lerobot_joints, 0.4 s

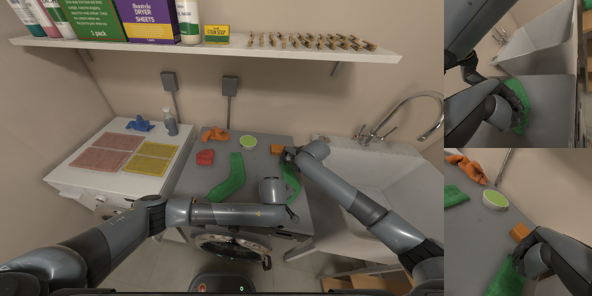R joints 15 53 -29 101 33 -55 36, 605 -321 886, 1 1 -100, 100 2 1, 0, tips 17 44 121, 24 57 124, 6 57 124, -13 53 121. L joints 45 6 -78 95 18 -66 47, 398 -238 885, 0 0 -100, -64 77 1, 0, tips 17 -43 121, 24 -57 124, 6 -56 123, -13 -54 121. Torso joints 720. Base. Head 0 46. Camera 131 0 1476, 70 0 -72, 0 -100 0
{"right_j1.pos": 14.9, "right_j2.pos": 53.1, "right_j3.pos": -28.7, "right_j4.pos": 100.6, "right_j5.pos": 33.3, "right_j6.pos": -54.7, "right_j7.pos": 35.6, "right_grip.pos": 0, "right_thumb_x.pos": 17.2, "right_thumb_y.pos": 44.1, "right_thumb_z.pos": 120.9, "right_index_x.pos": 24.4, "right_index_y.pos": 57.0, "right_index_z.pos": 124.3, "right_middle_x.pos": 5.6, "right_middle_y.pos": 56.5, "right_middle_z.pos": 123.8, "right_ring_x.pos": -13.1, "right_ring_y.pos": 53.1, "right_ring_z.pos": 120.7, "left_j1.pos": 44.6, "left_j2.pos": 5.7, "left_j3.pos": -77.9, "left_j4.pos": 94.6, "left_j5.pos": 17.5, "left_j6.pos": -66.2, "left_j7.pos": 47.1, "left_grip.pos": 0, "left_thumb_x.pos": 17.3, "left_thumb_y.pos": -43.5, "left_thumb_z.pos": 121.2, "left_index_x.pos": 24.4, "left_index_y.pos": -57.2, "left_index_z.pos": 124.1, "left_middle_x.pos": 5.6, "left_middle_y.pos": -56.3, "left_middle_z.pos": 123.3, "left_ring_x.pos": -13.2, "left_ring_y.pos": -53.7, "left_ring_z.pos": 121.3, "t1.pos": 719.8, "forward.pos": 0.0, "left.pos": 0.0, "turn_left.pos": 0.0, "pan.pos": 0.1, "tilt.pos": 45.8}

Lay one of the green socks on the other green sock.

{"right_j1.pos": 15.9, "right_j2.pos": 54.5, "right_j3.pos": -27.3, "right_j4.pos": 103.5, "right_j5.pos": 35.0, "right_j6.pos": -58.0, "right_j7.pos": 36.1, "right_grip.pos": 0, "right_thumb_x.pos": 18.4, "right_thumb_y.pos": 54.6, "right_thumb_z.pos": 116.6, "right_index_x.pos": 23.5, "right_index_y.pos": 47.8, "right_index_z.pos": 120.9, "right_middle_x.pos": 5.6, "right_middle_y.pos": 53.2, "right_middle_z.pos": 122.4, "right_ring_x.pos": -13.2, "right_ring_y.pos": 52.9, "right_ring_z.pos": 120.7, "left_j1.pos": 45.7, "left_j2.pos": 6.4, "left_j3.pos": -75.7, "left_j4.pos": 98.2, "left_j5.pos": 19.3, "left_j6.pos": -69.7, "left_j7.pos": 46.2, "left_grip.pos": 0, "left_thumb_x.pos": 19.2, "left_thumb_y.pos": -55.4, "left_thumb_z.pos": 116.1, "left_index_x.pos": 23.4, "left_index_y.pos": -47.9, "left_index_z.pos": 120.8, "left_middle_x.pos": 5.6, "left_middle_y.pos": -53.8, "left_middle_z.pos": 122.2, "left_ring_x.pos": -13.2, "left_ring_y.pos": -52.7, "left_ring_z.pos": 121.3, "t1.pos": 720.0, "forward.pos": 0.0, "left.pos": 0.0, "turn_left.pos": 0.0, "pan.pos": 0.0, "tilt.pos": 45.8}
